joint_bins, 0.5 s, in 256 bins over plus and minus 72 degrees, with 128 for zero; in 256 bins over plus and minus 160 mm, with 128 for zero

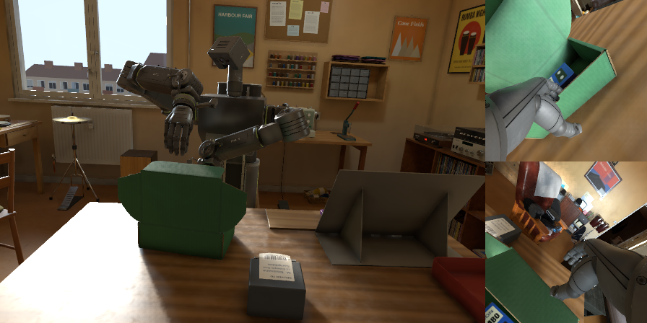R joints 118 22 -107 86 76 -62 63, 631 -29 301, 14 0 -99, 98 13 14, 54, tips 13 6 104, 17 73 105, 3 72 105, -11 73 102, -23 75 92. L joints 96 11 -115 114 47 -76 111, 449 -36 58, 0 0 -100, -100 8 0, 50, tips 13 -8 104, 17 -71 105, 3 -71 106, -11 -71 102, -23 -73 91. Torso joints 656. Base. Camera 1438 226 494, -96 -12 -25, -14 99 6

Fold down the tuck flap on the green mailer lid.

135 152 124 148 129 130 123 200 128 124 128 128 131 128 128 132 128 128 131 128 128 131 127 144 133 128 134 140 133 126 182 128 129 128 128 125 128 128 126 128 128 126 128 128 126 128 128 128 128 128
